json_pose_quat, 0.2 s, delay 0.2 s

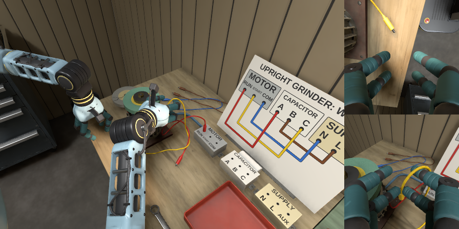R 554 65 990, 82 39 -42, 44 -90 3, 27, tips 19 -21 131, 19 22 131, -19 8 127, -19 -9 127. L 356 205 903, 1 -2 -100, -100 -4 -1, 34, tips 19 25 131, 19 -25 131, -19 -25 131, -19 25 131. Base. Camera 247 -320 1453, 45 53 -72, 75 -66 -2
{"right": {"position": [0.554, 0.065, 0.990], "rotation": [0.109, -0.818, -0.201, -0.527], "gripper": 0.027, "thumb": [0.019, -0.021, 0.131], "index": [0.019, 0.022, 0.131], "middle": [-0.019, 0.008, 0.127], "ring": [-0.019, -0.009, 0.127]}, "left": {"position": [0.356, 0.205, 0.903], "rotation": [0.004, 0.722, -0.692, 0.008], "gripper": 0.034, "thumb": [0.019, 0.025, 0.131], "index": [0.019, -0.025, 0.131], "middle": [-0.019, -0.025, 0.131], "ring": [-0.019, 0.025, 0.131]}, "base": [0.000, 0.000, 0.000]}

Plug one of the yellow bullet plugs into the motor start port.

{"right": {"thumb": [0.019, -0.022, 0.132], "index": [0.019, 0.021, 0.131], "middle": [-0.019, -0.006, 0.119], "ring": [-0.019, 0.005, 0.120]}, "left": {"position": [0.352, 0.221, 0.886], "rotation": [-0.003, 0.783, -0.622, -0.010], "gripper": 0.035, "thumb": [0.019, 0.026, 0.131], "index": [0.019, -0.026, 0.131]}}
